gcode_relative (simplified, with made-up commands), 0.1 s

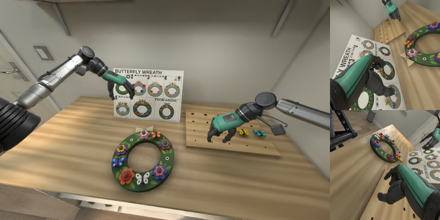R 442 -202 84, -1 1 -100, 0 100 1, 30, tips 15 16 124, 15 77 125, 7 44 74, -10 40 66, -21 39 60. L 620 251 178, 1 0 -100, -14 99 0, 78, tips 15 0 124, 21 -93 125, 4 -93 125, -12 -93 122, -27 -91 108. Base. Head 3 32. Camera 147 4 483, 78 4 -63, 5 -100 -1

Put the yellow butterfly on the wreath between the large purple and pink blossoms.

T1 G91 G1 X9.8 Y-20.4 Z-0.1 A0.2 B0.0 C-0.6 S29.3
T2 G91 G1 X0.0 Y0.0 Z0.0 A0.0 B0.0 C0.0 S77.9
